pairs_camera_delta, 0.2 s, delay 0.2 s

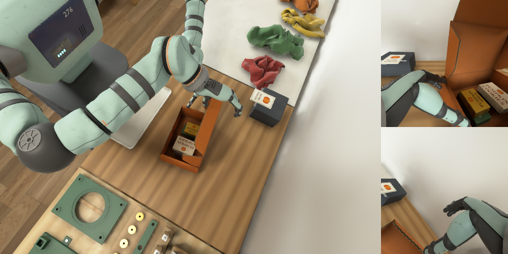R 82 -53 551, 15 45 88, 93 25 -29, 74, tips 13 -4 104, 18 83 105, 3 83 105. L 37 -70 798, -30 89 33, -94 -34 5, 79, tips 20 7 105, 23 -85 106, 3 -84 105. Base. Camera 780, 6 -38 -92

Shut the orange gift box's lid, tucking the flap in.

R: position x=+13 y=+8 z=+38 rotation rx=+1.9 ry=-4.3 rz=+2.3 grip=-1 thumb thumb_x=+0 thumb_y=+0 thumb_z=+0 index index_x=+0 index_y=+0 index_z=+0 middle middle_x=+0 middle_y=+0 middle_z=+0 | L: position x=-2 y=+6 z=+8 rotation rx=+0.8 ry=-0.1 rz=+0.0 grip=-15 thumb thumb_x=-7 thumb_y=-7 thumb_z=+2 index index_x=-5 index_y=+5 index_z=+1 middle middle_x=+0 middle_y=+0 middle_z=+0 | base forward=+0 left=+0 turn_left=+0.0
